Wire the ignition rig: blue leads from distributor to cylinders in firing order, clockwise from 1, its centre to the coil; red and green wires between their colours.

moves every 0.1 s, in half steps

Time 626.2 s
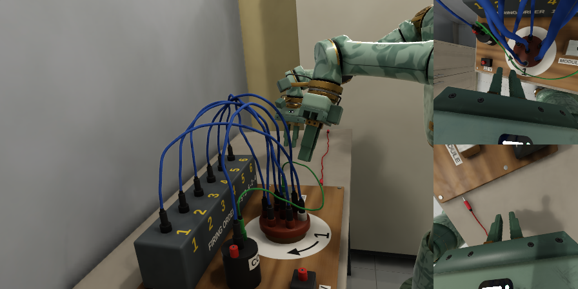C516 R551585513480597489414488550015e615536571 L541560412463590478542538582015e608515369

R505498522514496493500 L525530535488514485500e480504523
R503498514510498495500 L517522525492510490500
L509512513
L504504505
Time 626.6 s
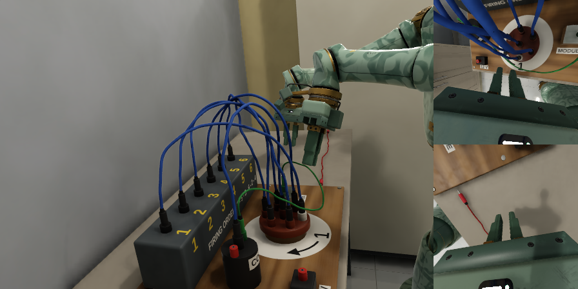C516 R551585516483598495413488548015e613534570 L544564417467591475550539577015e605516373

hold
hold
B499499499
B494495490
R502498501 B484488475
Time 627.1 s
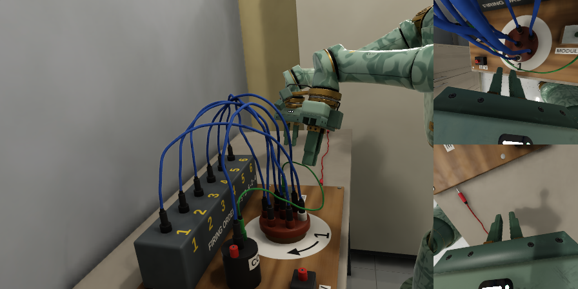C516 R552585518483599496414488549015e615534571 L544565419467591476551539577015e605516374

B474481461
B468476452
B467475449
B470478454
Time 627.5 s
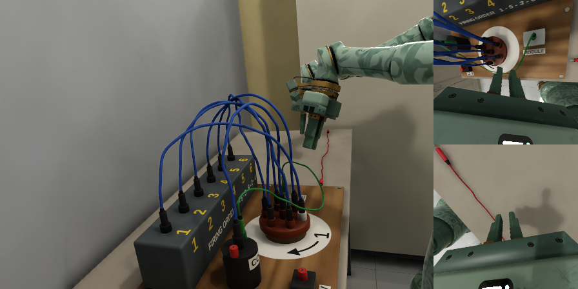C516 R574585544482598498422487561015e643534588 L552564448464591480560539569015e605516394

B478484467
B489492483
hold
hold
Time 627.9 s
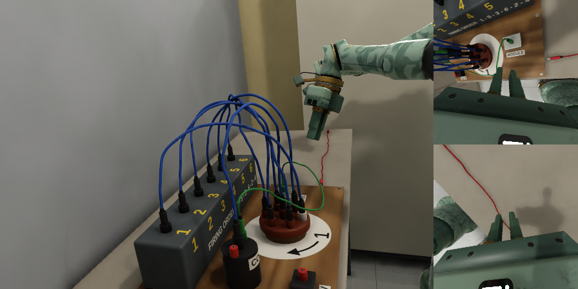C516 R585585555482598499426487566015e657534594 L557564460462591483565539565015e607516404

hold
hold
hold
hold
